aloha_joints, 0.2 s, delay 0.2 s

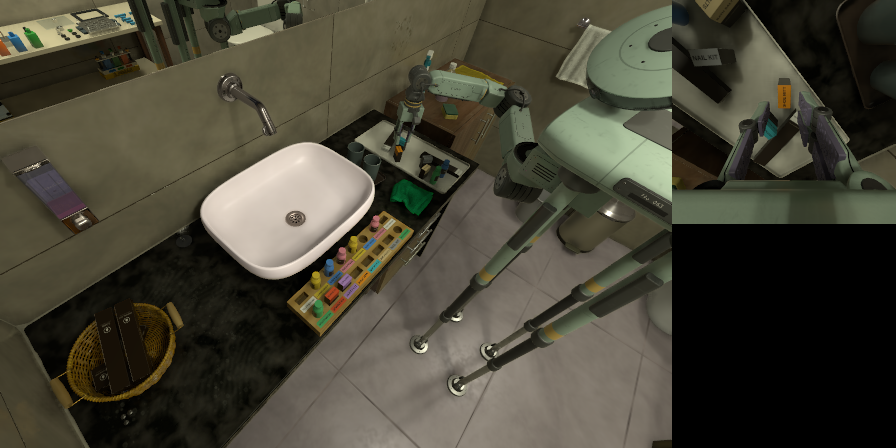R joints 54 100 -78 108 -77 98 -95, 689 12 116, 0 0 -100, 48 88 0, 36. Torso joints 618. Base. Camera 38 905 864, 46 -42 -78, -60 -80 7
[0.937, 1.740, -1.366, 1.883, -1.341, 1.711, -1.659, 0.30, 0.618, 0.000, 0.000, 0.000]

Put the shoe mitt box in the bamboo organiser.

[0.939, 1.711, -1.405, 1.902, -1.379, 1.681, -1.653, 0.30, 0.618, 0.000, 0.000, 0.000]
